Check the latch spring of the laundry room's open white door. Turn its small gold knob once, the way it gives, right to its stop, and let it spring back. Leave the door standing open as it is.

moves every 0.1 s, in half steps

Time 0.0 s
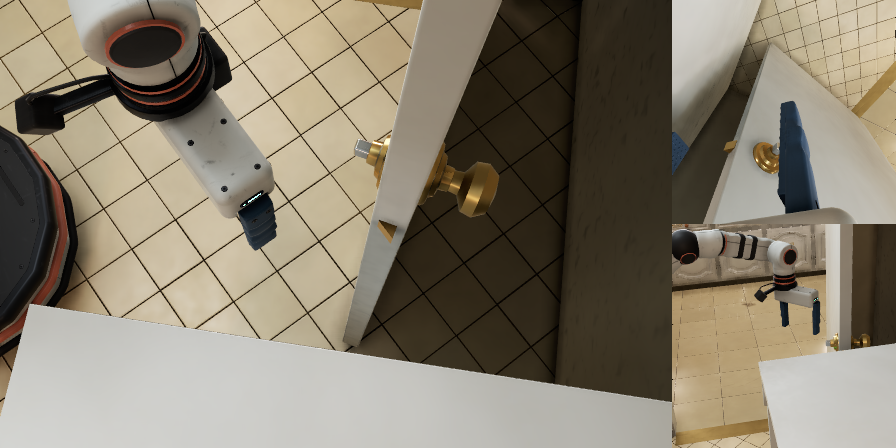C574 R474650310500600500441500581096e408580308

R497500501
R497504501
R499514502e500514500
R499528502e500528500
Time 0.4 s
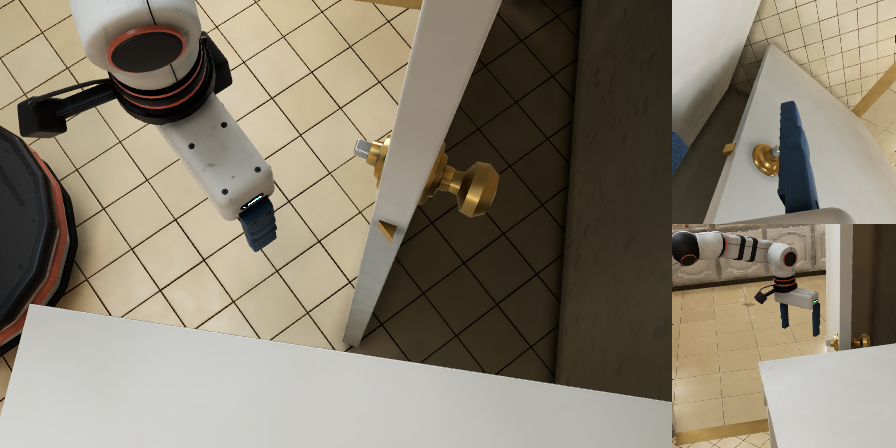C574 R474652311500600500441500581096e408581308

R499538502e500538500
R497548501e501542498
R497552501e501544498
R499546502e500542500
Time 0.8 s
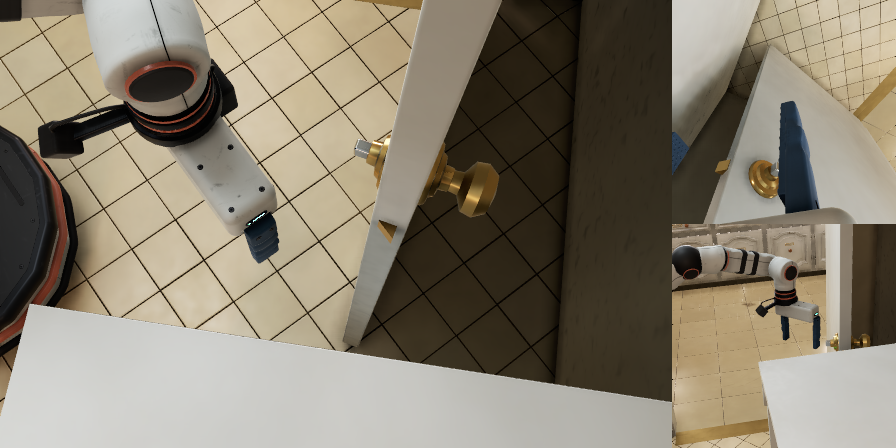C574 R474662310500600500441500581096e408590308

R499540502e500540500
R499538502e500540500
R497540501e500540500
R497542501e500540500
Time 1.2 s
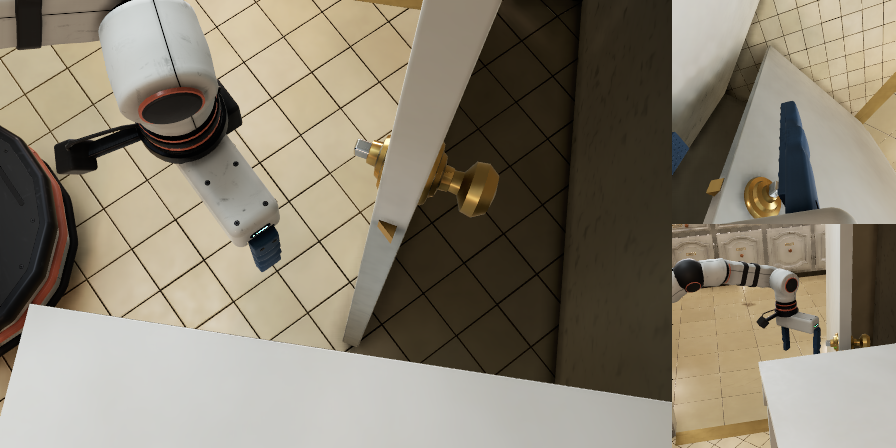C574 R474671310500600500441500581096e408599308

R499540502e500540500
R499538502e500540500
R497538501e500540500
R497540501e500540500
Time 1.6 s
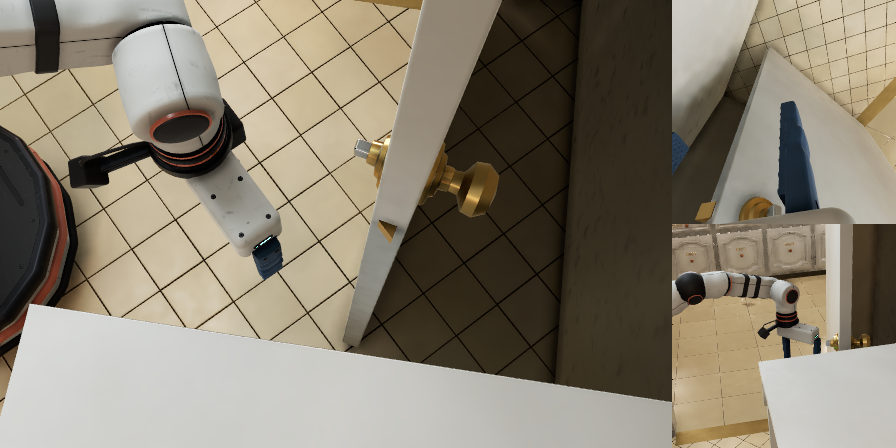C574 R474679311500600500441500581096e408608308

R497542501e500540500
R499538502e500540500
R499528502e497538501
R499516502e497524501
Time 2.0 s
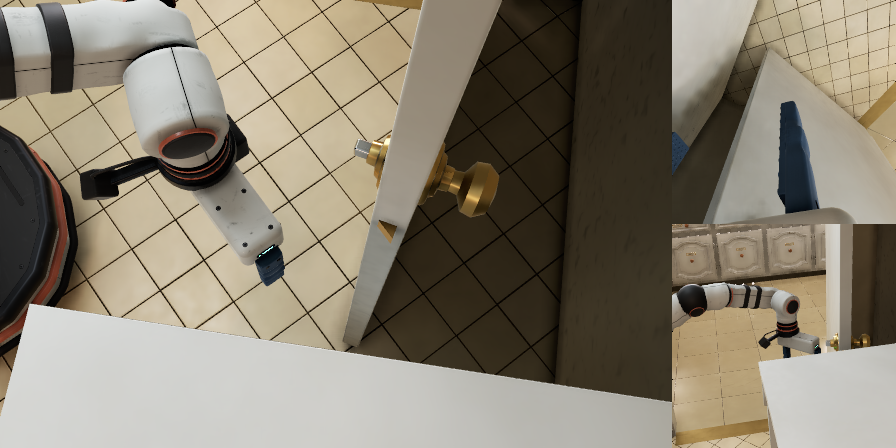C574 R474687311500600500441500581096e408617308

hold
R497500501
hold
hold
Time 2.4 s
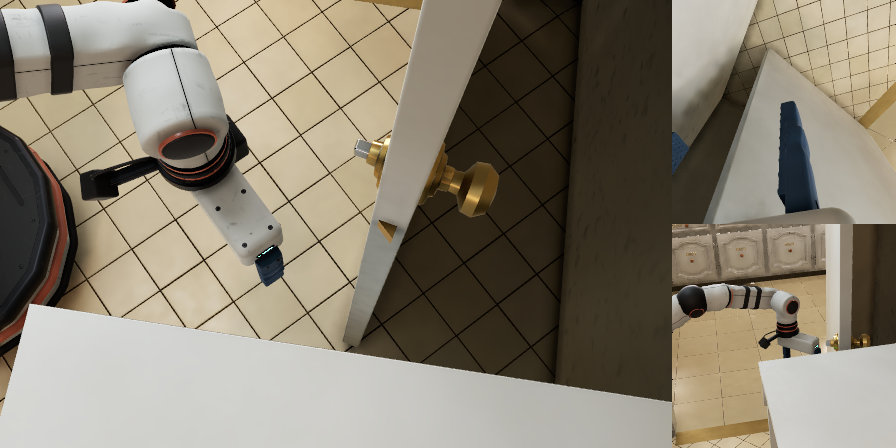C574 R474688311500600500441500581096e408617308

R482498517493494500500
R465494535487486499500
R458490538483478497500
R461490532480474497500
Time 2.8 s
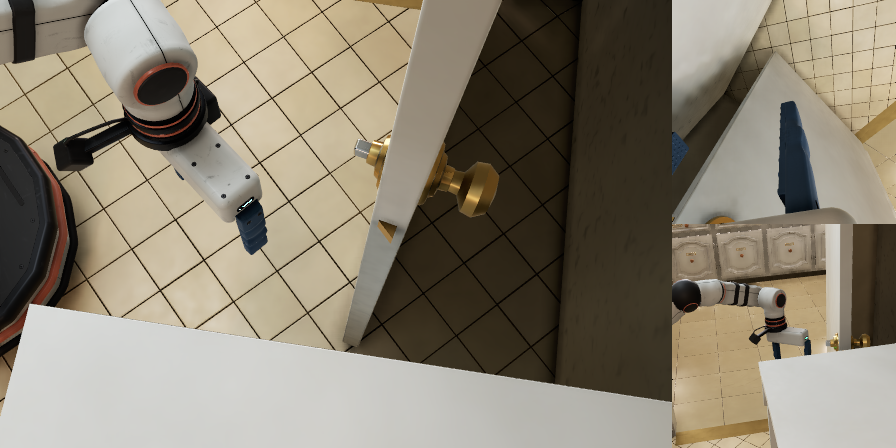C574 R467686317502599489432509572096e403612307

R475492522479472496500
R486496510477472495500
R498498499479472496500
R509500494478472498500
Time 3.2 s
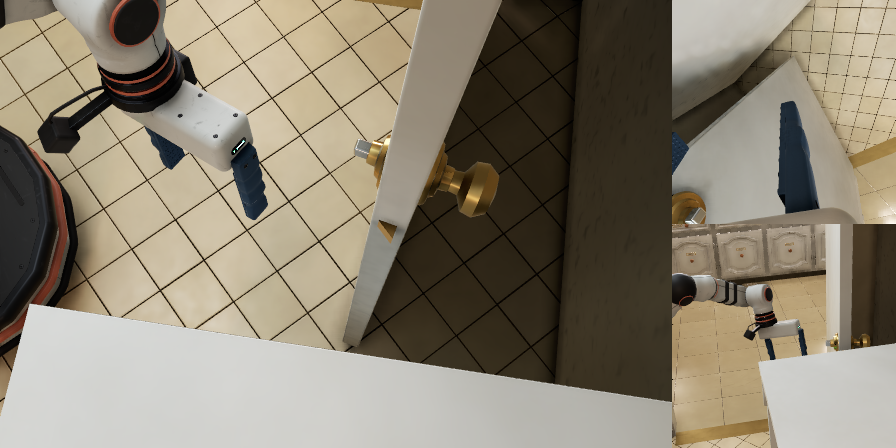C574 R465684319509596475420521556096e401608309

R514502492478474498500
R517500492478474498500
R518496490477472495500
R517496492477472495500
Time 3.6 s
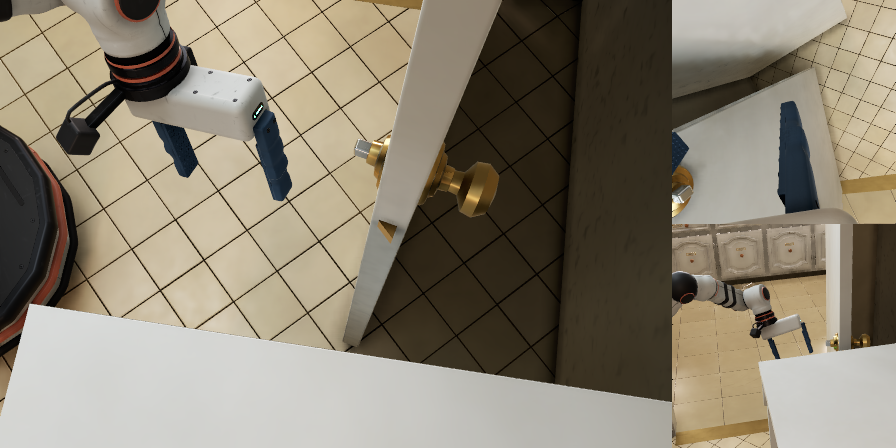C574 R470684316519589459410532530096e402608312

R515496495479472496500
R518496497479472496500
R520496498478472494500
R520496498477472495500
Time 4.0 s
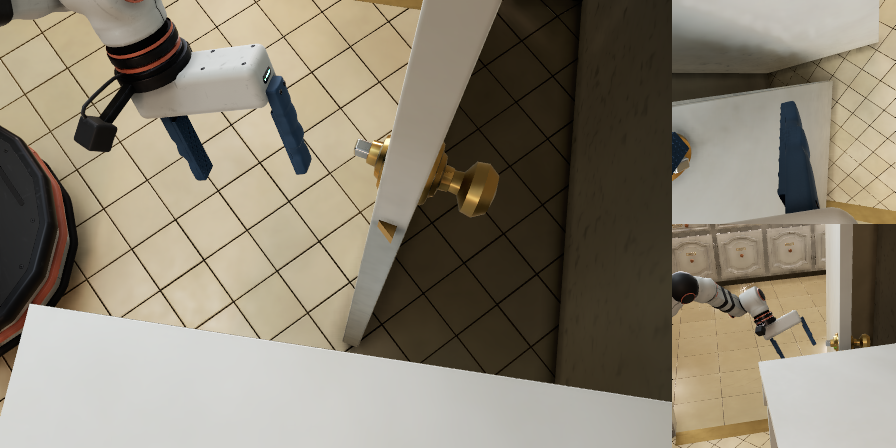C574 R474683315529582451407537507096e402609313

R523494498477472495500
R523496500477472495492
R523496500477474495500
R522496502477474495485
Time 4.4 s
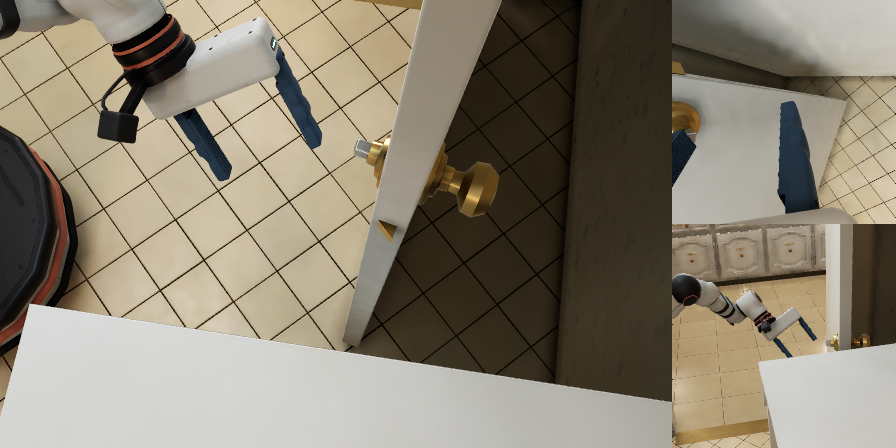C574 R480681315544570444411539477083e404610313

R524494503479472496500
R524494503478472498492
R523494505476472497500
R523494505477472495493
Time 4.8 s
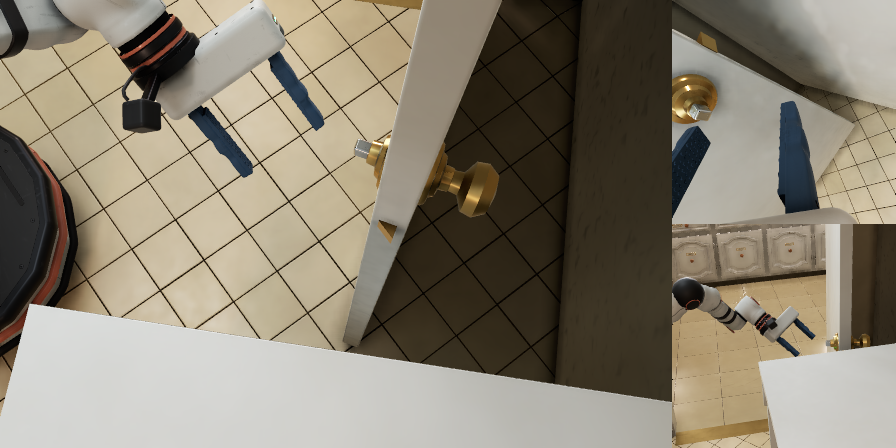C574 R485679316558559444419534452069e405613312

R523494505477474495500
R522494506477474495492
R524494508477472495500
R524494508477472495493
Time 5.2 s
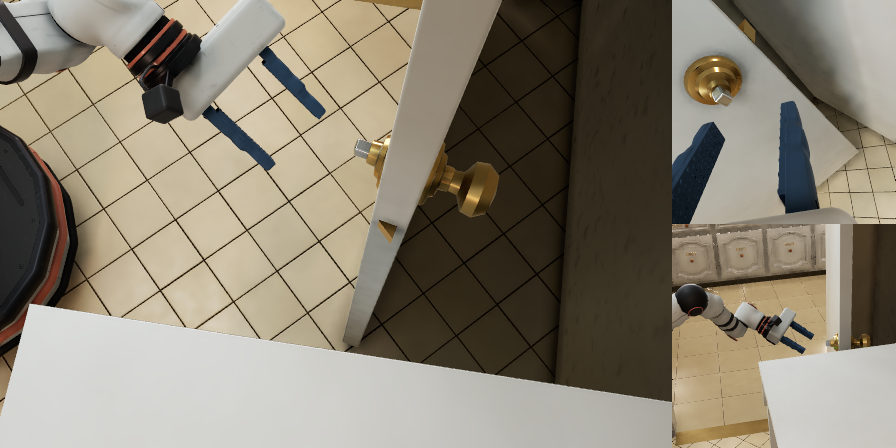C574 R491678317571547447432525431054e407616308

R522496506477472495500
R523496509476472497492
R523496509476474497500
R524494508477474495500
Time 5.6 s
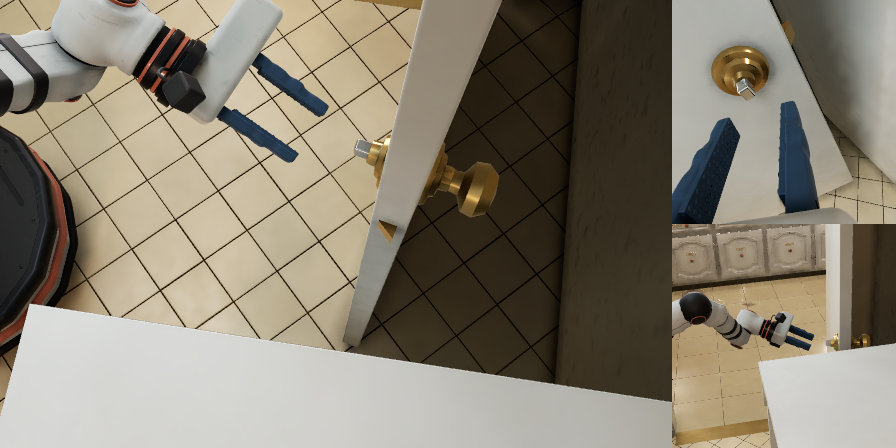C574 R496677319581538454446514417043e408621304

R522494506478474494500
R520496505482478496500
R516498505485482498500
R511498505488486497500
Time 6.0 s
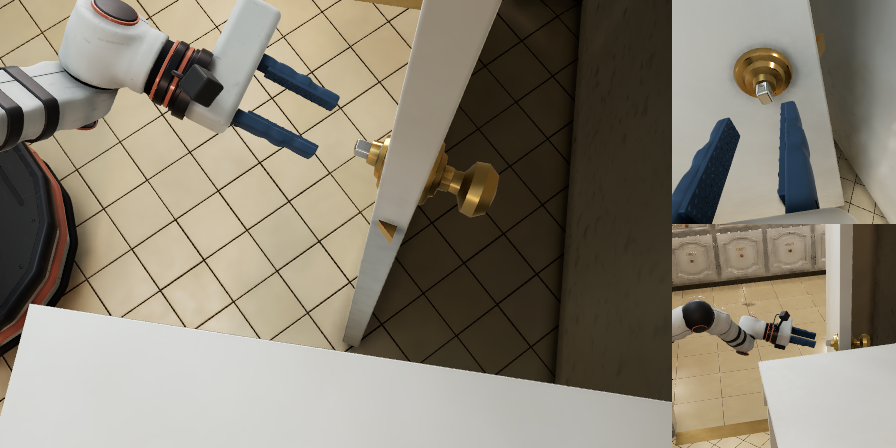C574 R500676320589529464463501407043e409625300

hold
R502500501498498499500
hold
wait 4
R496502502
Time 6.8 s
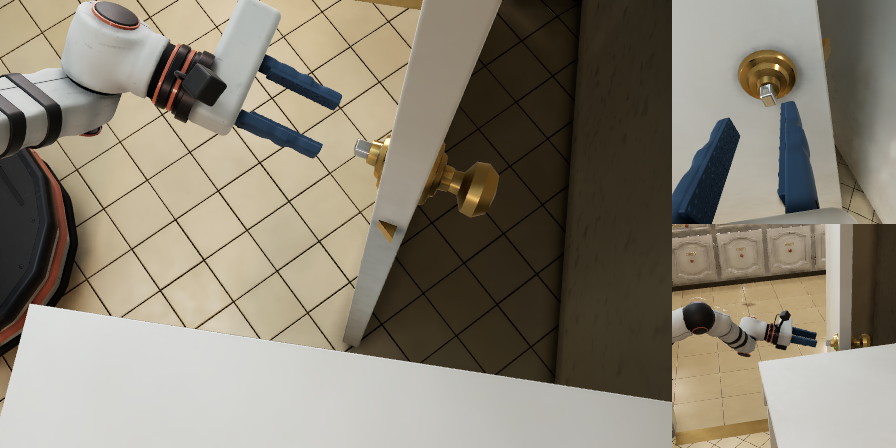C574 R501675320590527466464500407043e409626299

hold
hold
hold
R515504498499500494497
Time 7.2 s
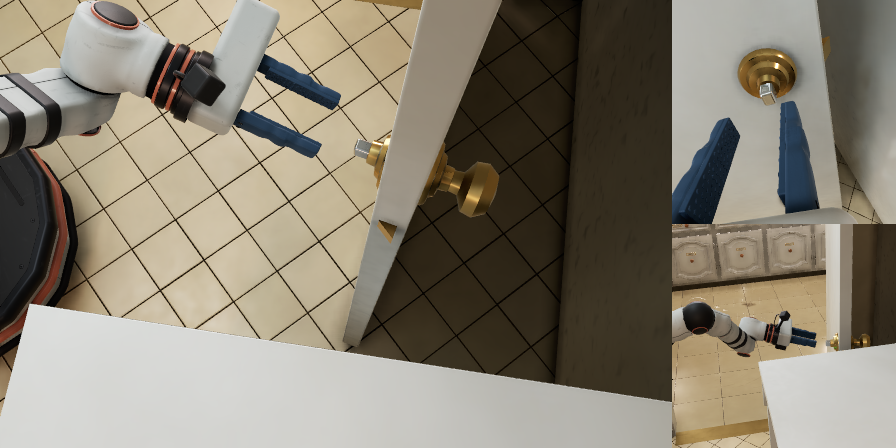C574 R501676320590527466464500407043e409626299

R530506497496500491489
R533508497496500488500
R529508495496500488488
R525508494496498491500
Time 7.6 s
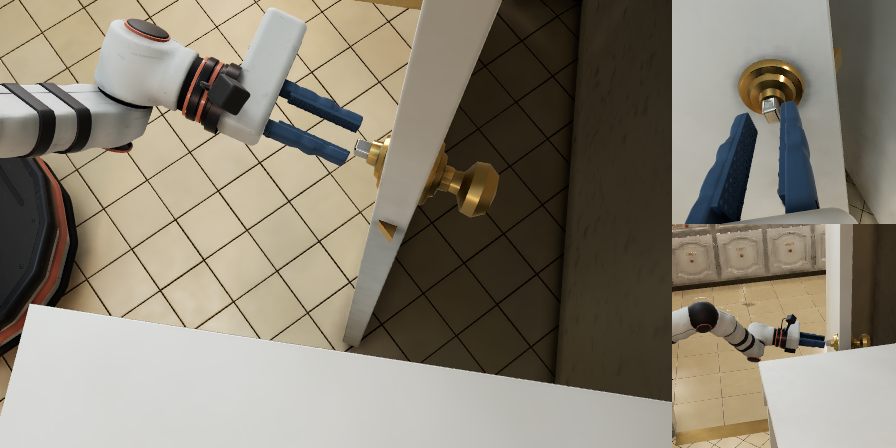C574 R509677318592518465464500407026e412628306

R519506495497498493497
R511502502
R504502505
hold
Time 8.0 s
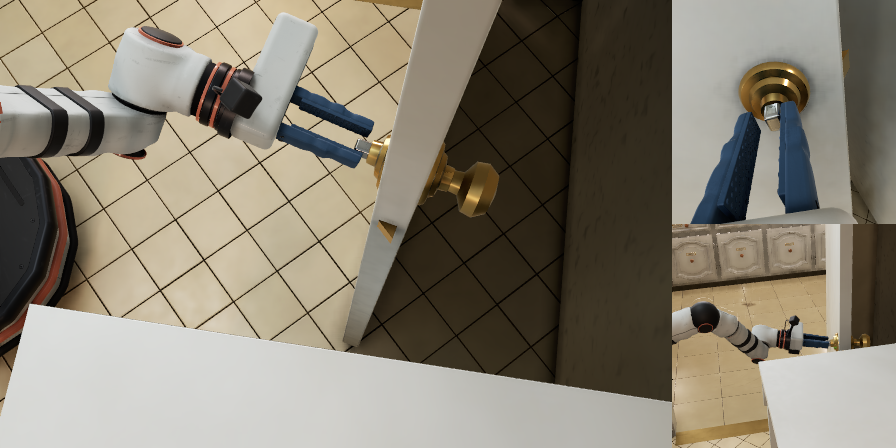C574 R511678318592516465465500406023e413630308

R499500502
R499500502500500500477
hold
hold
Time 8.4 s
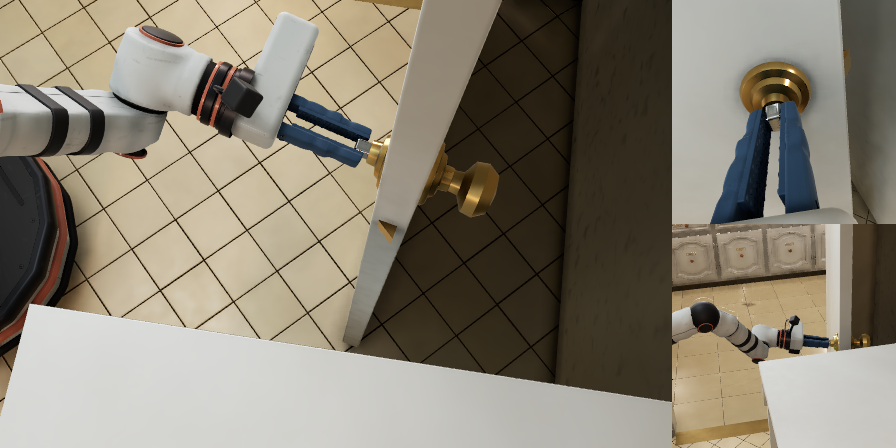C574 R511678319592516465465500406014e413630308

hold
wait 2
R497500501488500504500
R497498501476500509500
R497498501468500511500
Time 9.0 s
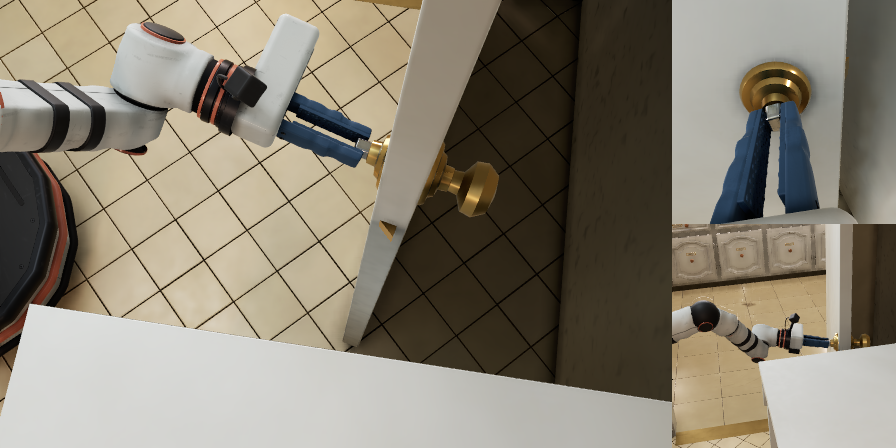C574 R511678319592516464465491407014e414630309

R498498499464500513500
R500498500464500513500
R499498502464500513500
R497498501464500513500
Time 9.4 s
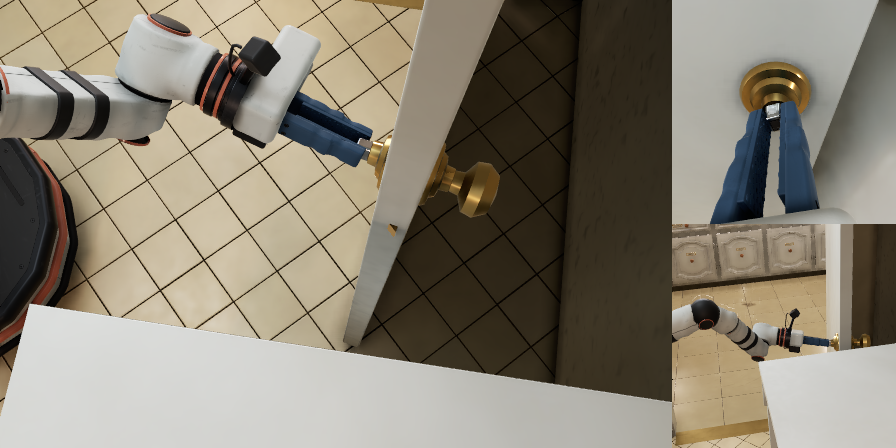C574 R512677319590515459468459414014e414630313

R497498501464500513500
R497498501464500513500
R497498501464500513500
R497498501470500510500
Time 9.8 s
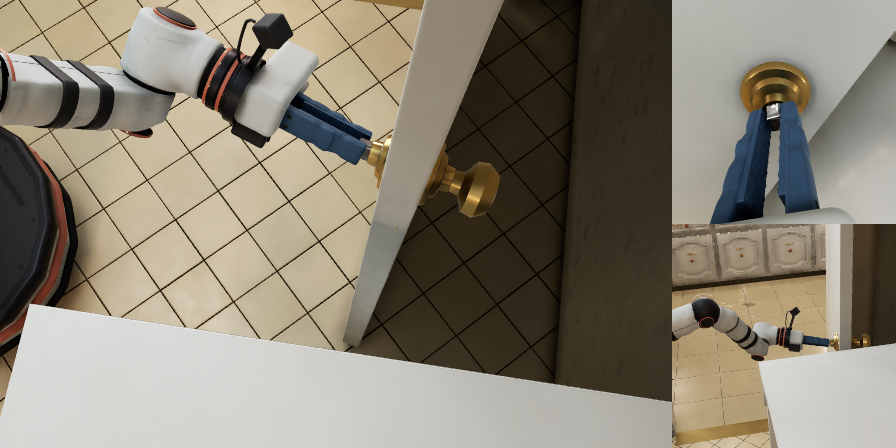C574 R512677319589512455473436428014e415630316

R497498501477500507500
R497498501485500505500
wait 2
R497500501496500502521
hold
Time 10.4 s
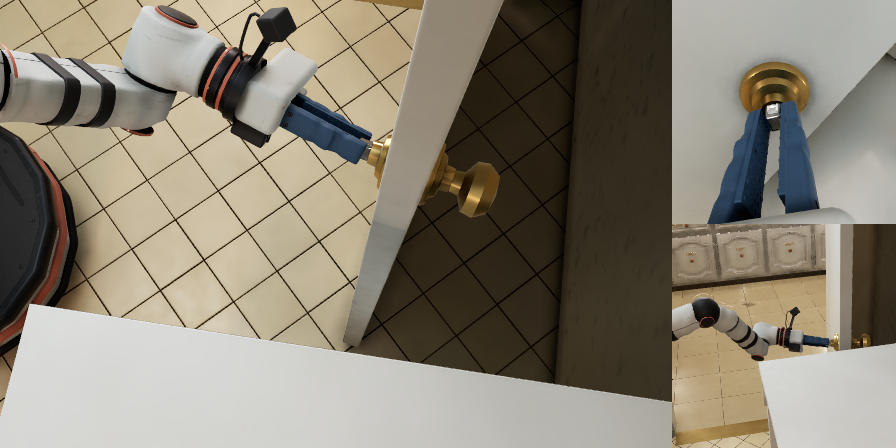C574 R512677319588511454474430433015e415631317

hold
hold
hold
R501502506
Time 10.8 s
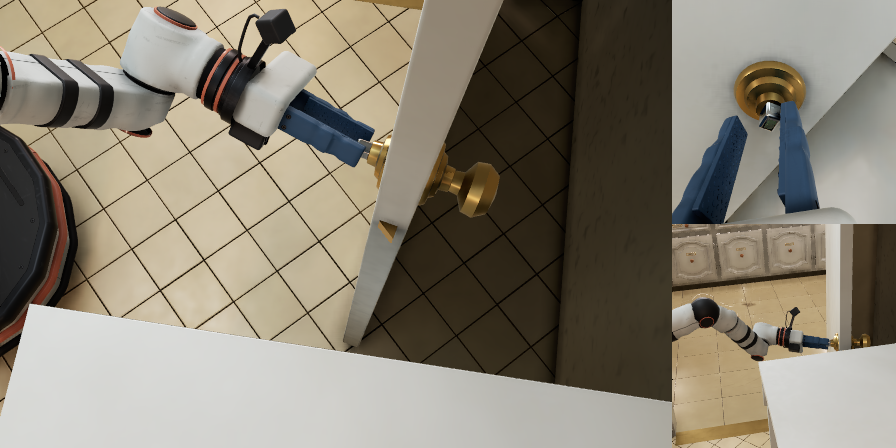C574 R511676318588511454474430434036e415630316

R500500507500498500507
R498496503
R495492497500500500524
R488490493502502501500
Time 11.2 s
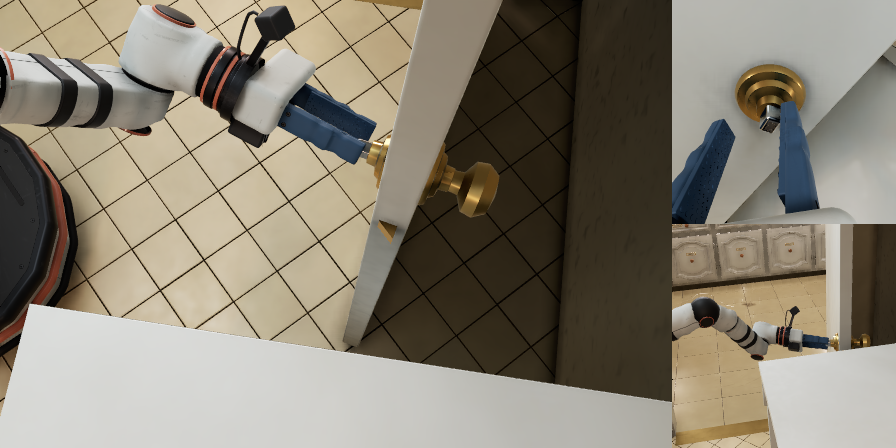C574 R511675318588511454475429434058e415630315

R477490495503502502538
R458480500507506504500
R442470499510510506500
R434464500512512507500
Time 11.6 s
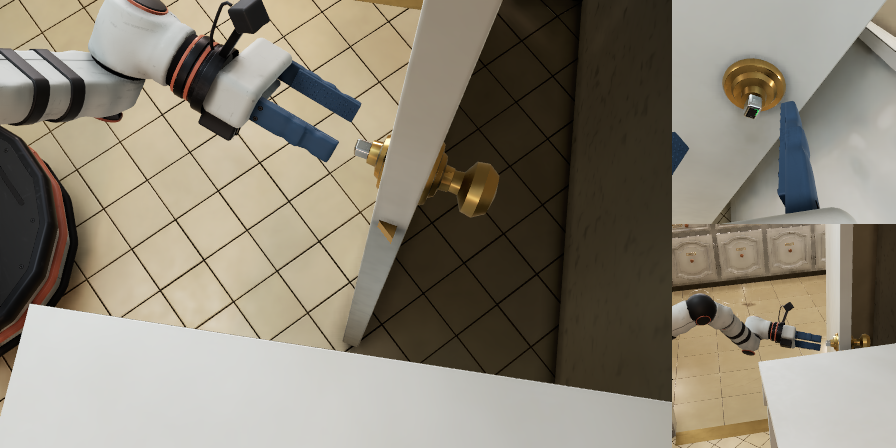C574 R503671318586517452475432431096e411624309

R436464501514512508500
R448470501512512507500
R463478499509510505500
R482488498505508503500
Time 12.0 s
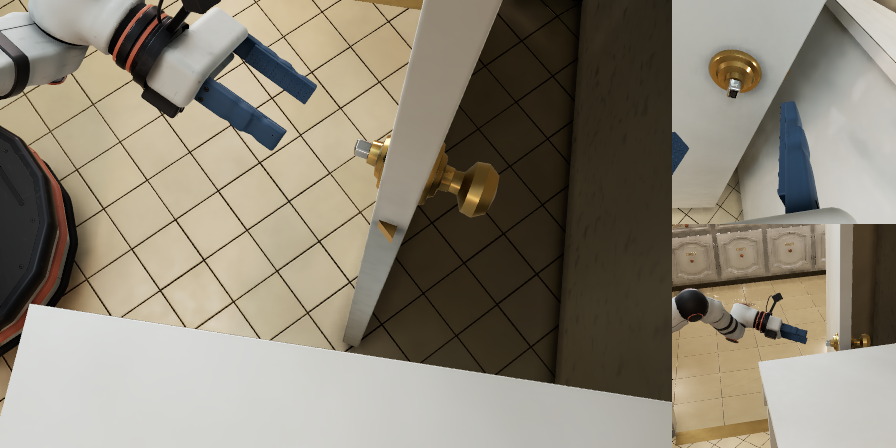C574 R492665318582525448474436428096e406617303

R493496500
hold
hold
hold
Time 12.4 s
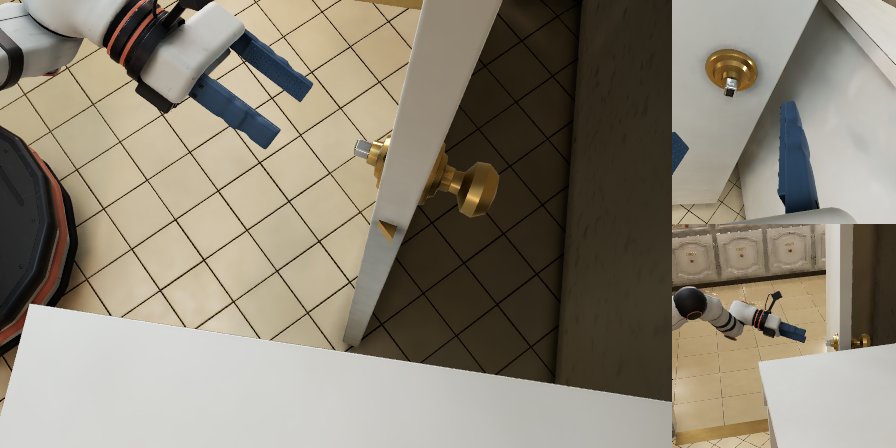C574 R491664317580527446472437427096e405616304

hold
hold
hold
hold
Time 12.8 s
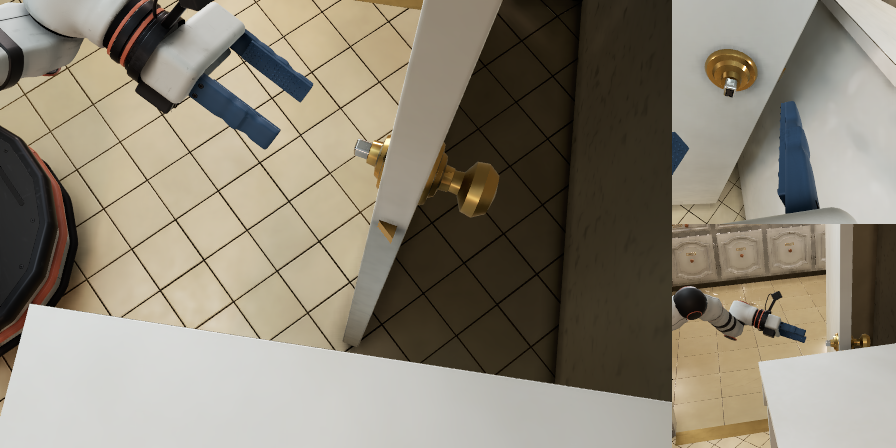C574 R491664317580527446472437427096e405616304

hold
hold
hold
hold
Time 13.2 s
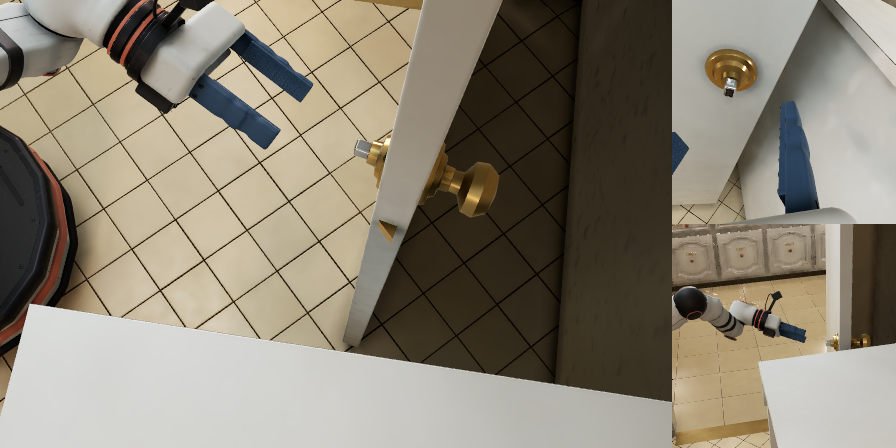C574 R491664317580527446472437427096e405616304

done
